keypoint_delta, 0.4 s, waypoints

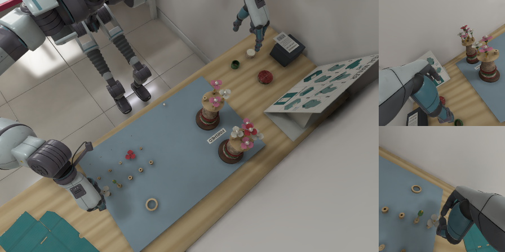R -298 846 35, -1 100 0, 49 0 -87, 0, tips 24 42 133, 27 69 136, 9 55 83. L 247 656 609, 0 100 0, -62 0 79, 68, tips 22 2 154, 21 -118 155, 9 -54 92. Base. Camera 949, 4 94 35, 100 -4 0

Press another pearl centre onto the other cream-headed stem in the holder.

R504505511497501504502501496t501503499i500497498m500500500 L500500500503500496497500503t500500500i500500500m500500500 B500500500
